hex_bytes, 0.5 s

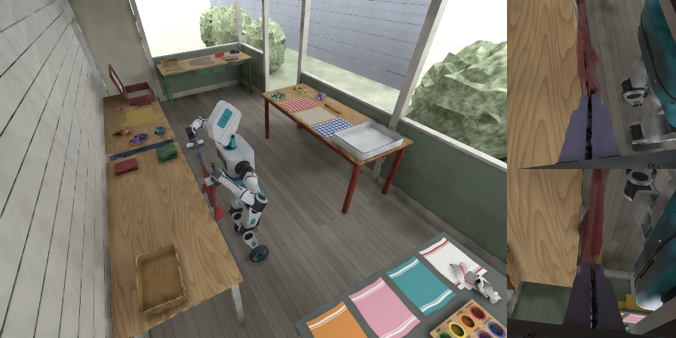R -461 1156 1502, 28 79 -55, 90 -1 45, 3. L -336 1156 1251, -27 79 55, 89 0 45, 3. Base. Camera 1506, -3 64 77, 100 5 0

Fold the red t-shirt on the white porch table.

9EF606A927F88B27FAF4C614602A917FF74A80AFFF800800800
